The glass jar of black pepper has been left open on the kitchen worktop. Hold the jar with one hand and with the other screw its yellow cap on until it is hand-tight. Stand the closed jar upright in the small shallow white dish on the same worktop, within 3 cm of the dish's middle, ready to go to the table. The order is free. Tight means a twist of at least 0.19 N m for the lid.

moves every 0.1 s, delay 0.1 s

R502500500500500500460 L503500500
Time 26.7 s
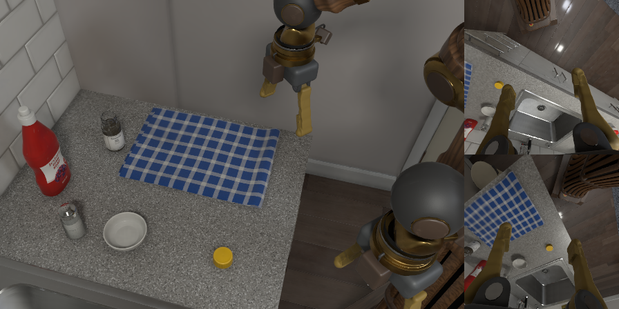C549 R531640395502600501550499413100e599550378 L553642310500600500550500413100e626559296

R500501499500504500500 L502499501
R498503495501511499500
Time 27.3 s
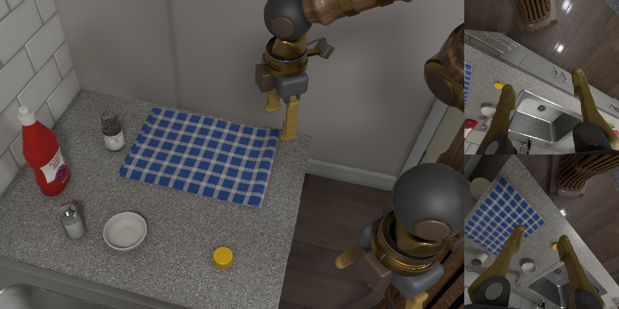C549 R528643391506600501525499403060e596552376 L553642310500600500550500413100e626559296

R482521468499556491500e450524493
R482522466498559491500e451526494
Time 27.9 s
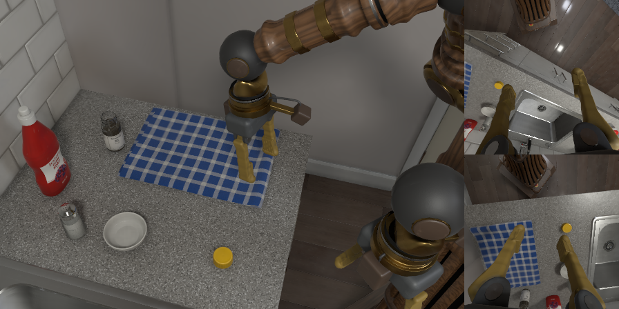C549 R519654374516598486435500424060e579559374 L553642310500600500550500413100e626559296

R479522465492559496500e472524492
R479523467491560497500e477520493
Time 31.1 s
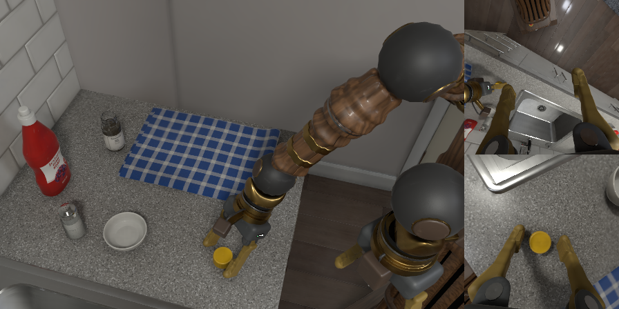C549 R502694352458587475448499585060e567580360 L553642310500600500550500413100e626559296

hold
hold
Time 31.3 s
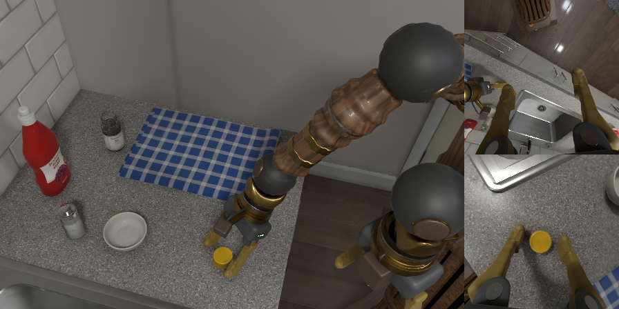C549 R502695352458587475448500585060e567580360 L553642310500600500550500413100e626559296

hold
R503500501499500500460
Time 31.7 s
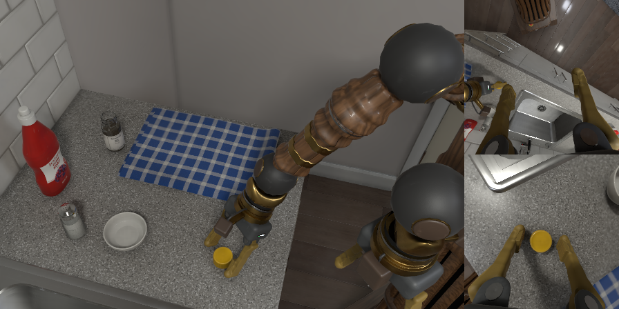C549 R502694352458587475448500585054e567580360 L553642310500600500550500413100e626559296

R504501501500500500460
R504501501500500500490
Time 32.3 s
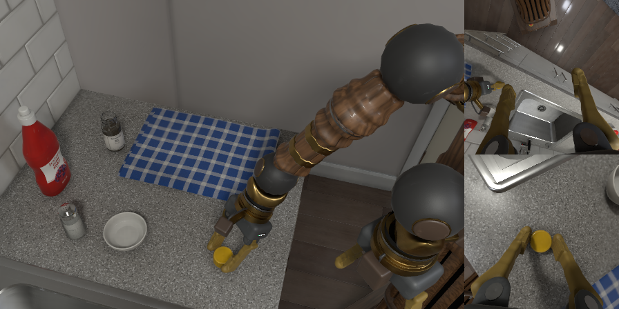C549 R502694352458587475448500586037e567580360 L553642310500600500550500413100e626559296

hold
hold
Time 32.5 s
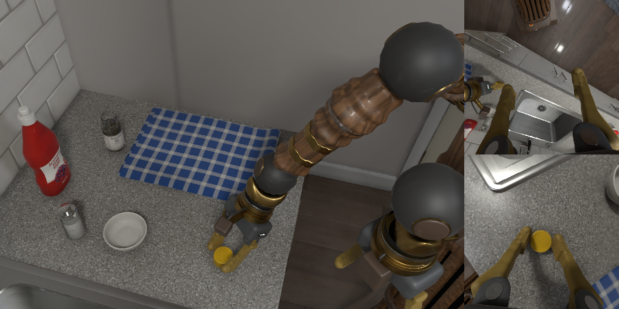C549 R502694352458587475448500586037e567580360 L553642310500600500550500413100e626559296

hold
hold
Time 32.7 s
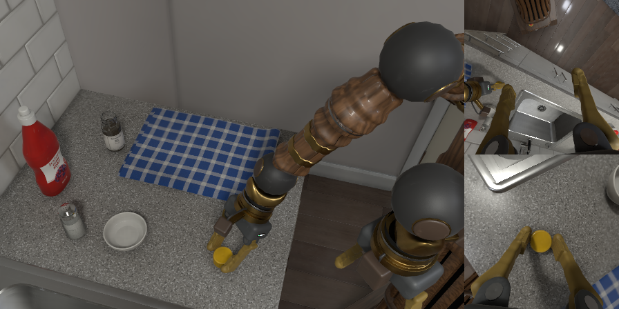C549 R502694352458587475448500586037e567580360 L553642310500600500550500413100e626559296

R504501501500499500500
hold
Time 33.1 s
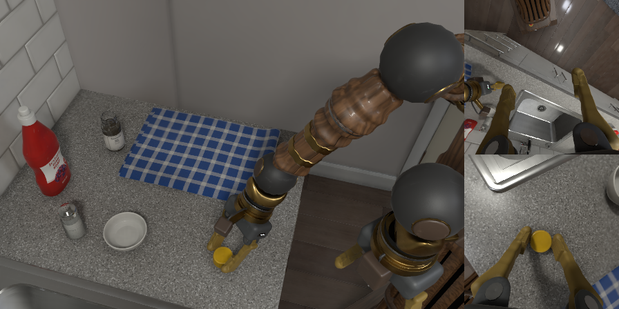C549 R502694352458587475448500585037e567580360 L553642310500600500550500413100e626559296

R504493501
R504484501
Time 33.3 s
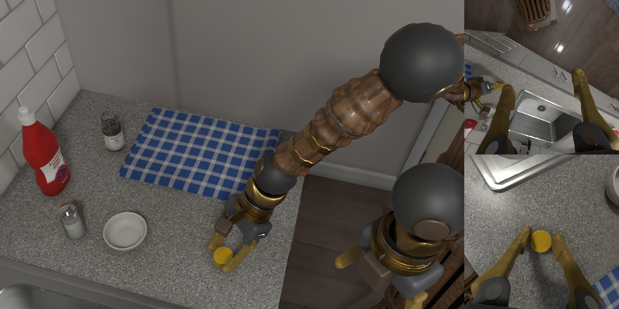C549 R502694352458587475448500585037e567580360 L553642310500600500550500413100e626559296

R504470500
R505460501500500499500
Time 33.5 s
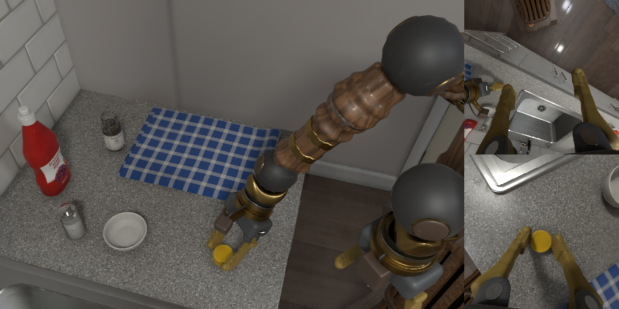C549 R502690352458587475448500585037e568576363 L553642310500600500550500413100e626559296

R505450503501501499500
R500443507502502500500e473463604
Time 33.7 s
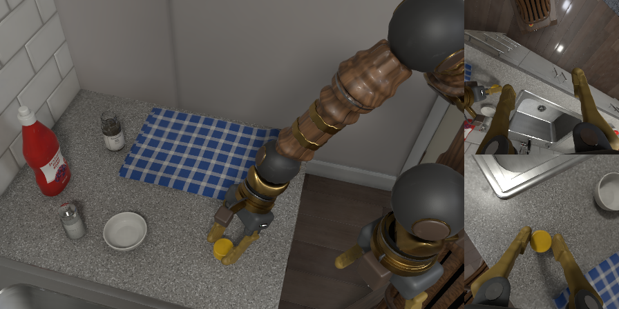C549 R503685352458587475448500586037e569573365 L553642310500600500550500413100e626559296

R489441516502504502500e464477622
R478446527503505503500e461495620
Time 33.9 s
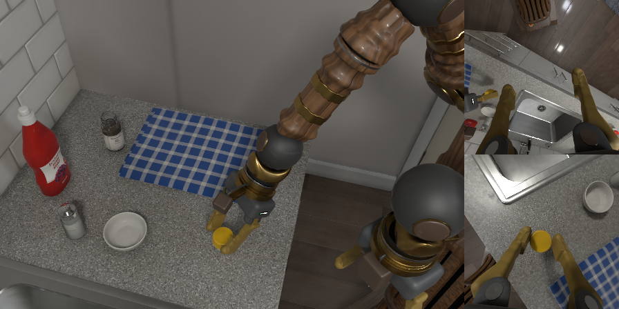C549 R501673354457588478450498587037e568561386 L553642310500600500550500413100e626559295

R468462538503506503500e462512596
R462478547504507502500
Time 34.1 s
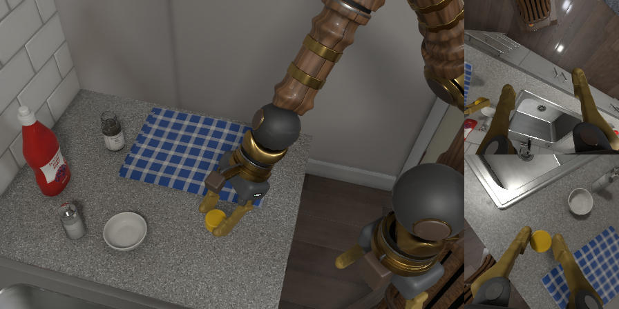C549 R498666357455587479452496588037e566559397 L553642310500600500550500413100e626559295

R458491552505508502500
R456497554505509503500
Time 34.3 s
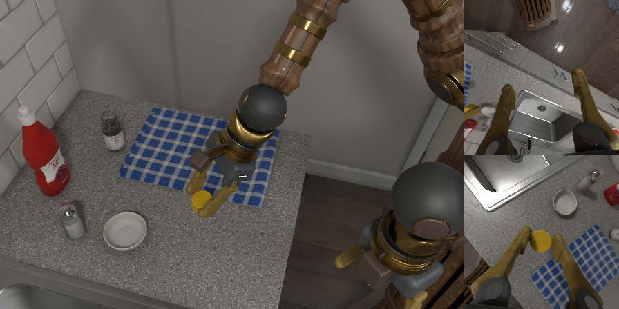C549 R491663365454587483456494589037e563561411 L553642310500600500550500413100e626559295

R456500555506509503500
R456500554506509503500
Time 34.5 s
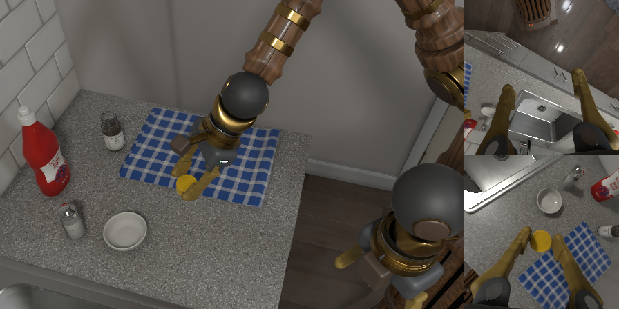C549 R482662375452587489461491592037e559565420 L553642310500600500550500413100e626559295

R456500554506509502500
R455499554505508502500
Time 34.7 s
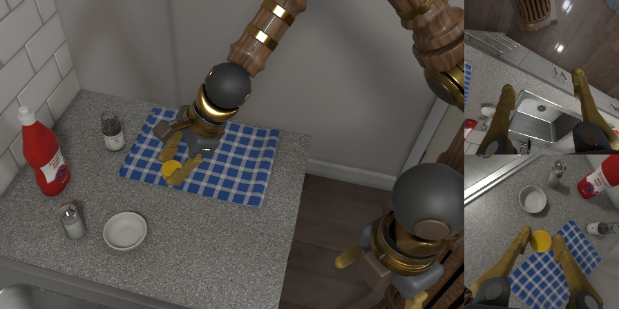C549 R476662382451587493465488593037e557567422 L553642310500600500550500413100e626559295

R455499554505508502500e473535507
R456499554506508503500e473536502
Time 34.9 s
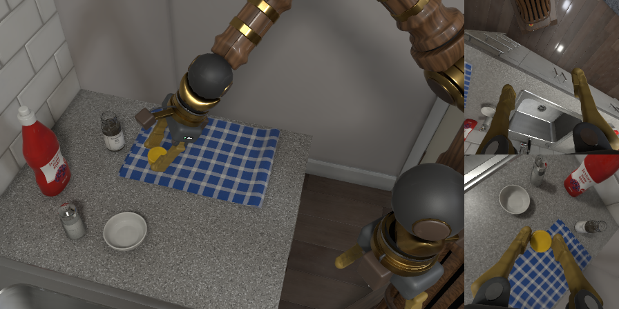C549 R467663393450587498470485594037e554573428 L553642310500600500550500413100e626559295

R457498554506508503500e473538499
R457498553505507502500e472542500
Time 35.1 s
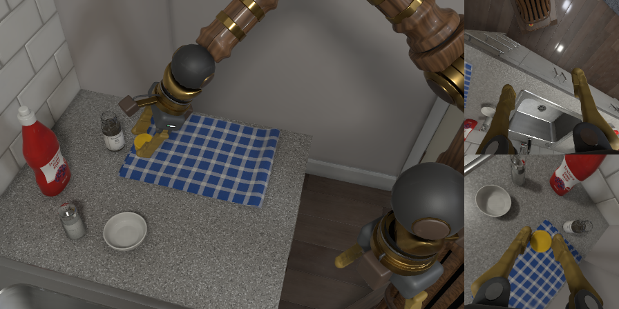C549 R459663401449586503475481595037e551577430 L553642310500600500550500413100e626559295

R457498553504505502500
R459499551503504502500
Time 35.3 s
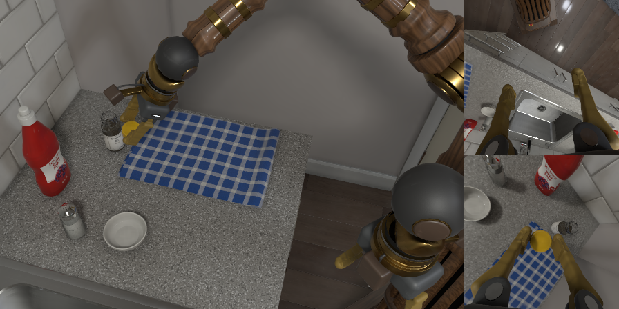C549 R454662408449586506477479595037e550579431 L553642310500600500550500413100e626559295

R465501545
R473504537
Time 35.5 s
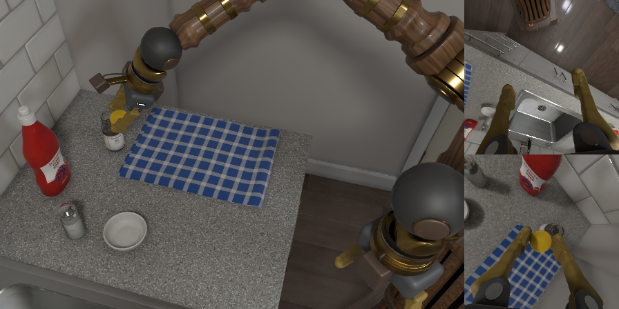C549 R446663416449585509479478595037e547585433 L553642310500600500550500413100e626559295

R483508526
R492511516
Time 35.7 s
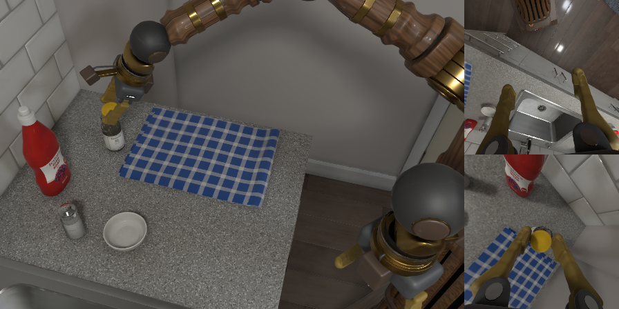C549 R441664422448585509480477595037e544590434 L553642310500600500550500413100e626559296

R498508508
hold
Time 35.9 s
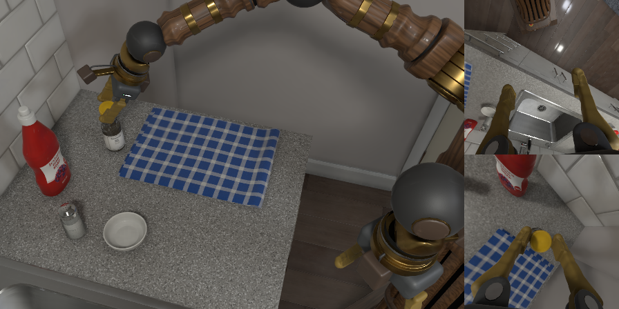C549 R439666424448585509480477595037e543595435 L553642310500600500550500413100e626559296

R504500501
hold
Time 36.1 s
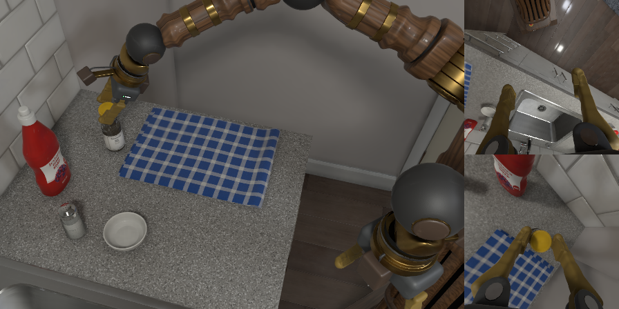C549 R439667424448585509480477595037e543595435 L553642310500600500550500413100e626559296

hold
hold
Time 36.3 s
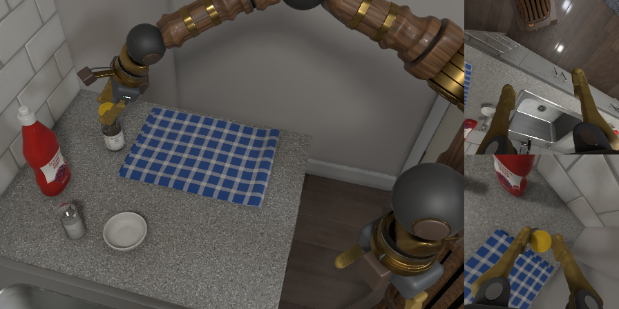C549 R439667424448585509480477595037e543595435 L553642310500600500550500413100e626559296

hold
R504496500
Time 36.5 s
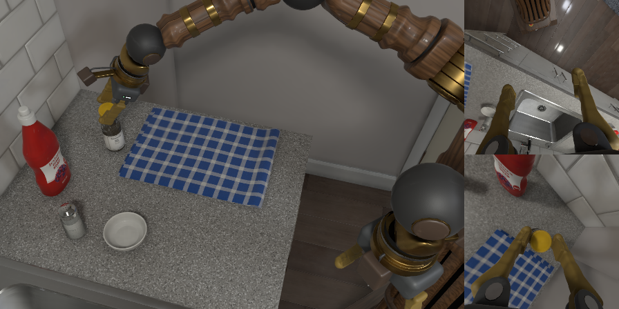C549 R439667424448585509480477595037e543595435 L553642310500600500550500413100e626559296

hold
hold
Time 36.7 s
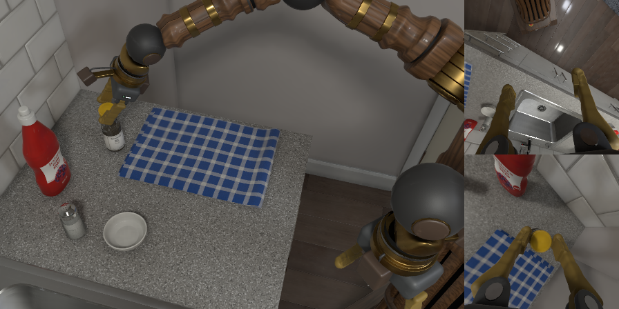C549 R439667424448585509480477595037e543595435 L553642310500600500550500413100e626559296

R504497501
hold
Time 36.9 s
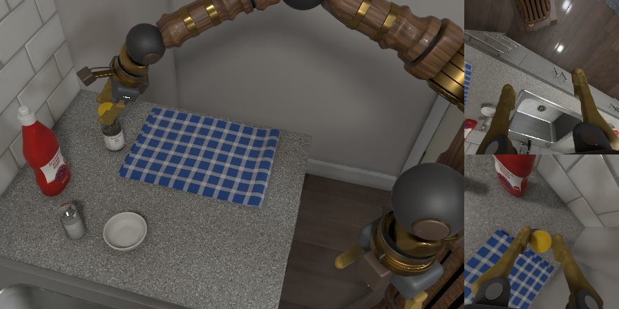C549 R439667424448585509480477595037e543595435 L553642310500600500550500413100e626559296

hold
R503499501
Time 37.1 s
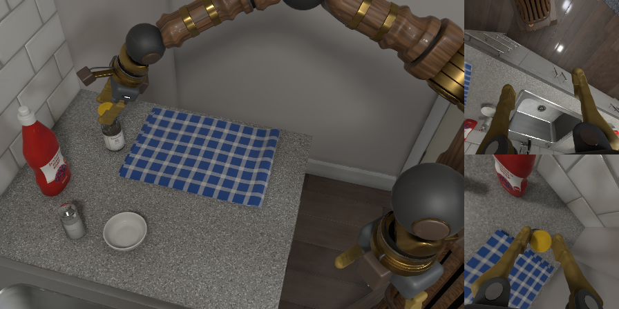C549 R439667424448585509480477595037e542595435 L553642310500600500550500413100e626559296

R502501502500501500500
R502503502
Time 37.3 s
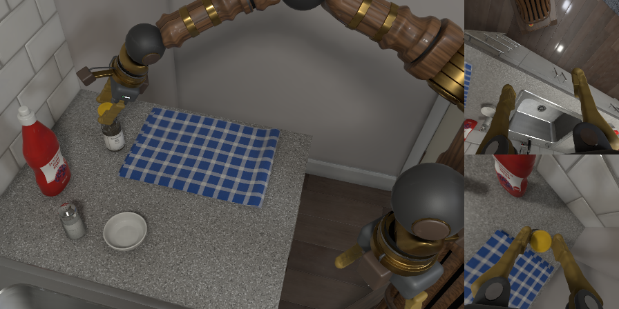C549 R439667424448585509480477595037e542595435 L553642310500600500550500413100e626559296

R503504502
R504503502
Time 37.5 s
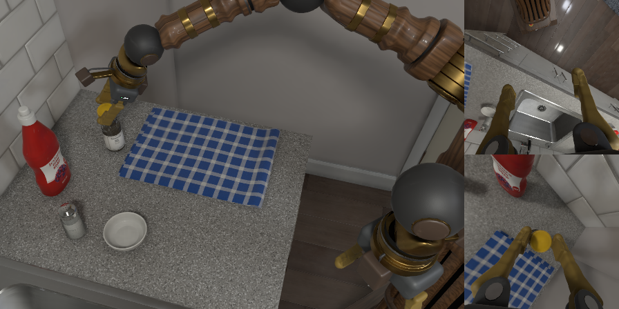C549 R438668424448585509481478595037e542596434 L553642310500600500550500413100e626559296

R504501503
R504499504
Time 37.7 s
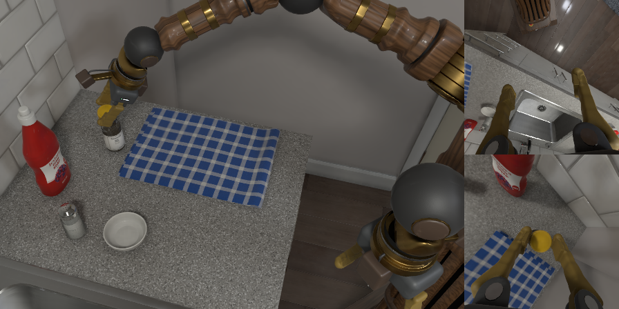C549 R438669424448585509481478596037e542597434 L553642310500600500550500413100e626559296

R504498505
R504499505499500500500
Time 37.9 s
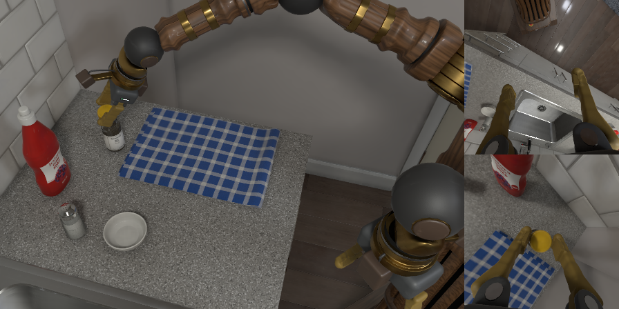C549 R438669425448585509481478596037e542597434 L553642310500600500550500413100e626559296

R504499504498500500500
R504501503494500499500
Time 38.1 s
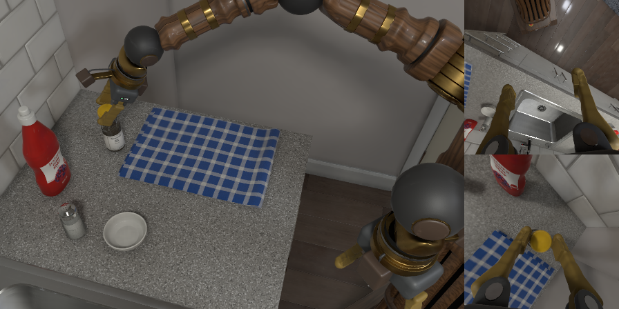C549 R438669425448585509480478596037e542597435 L553642310500600500550500413100e626559296

R505502502490500498500
R505503502486500497500
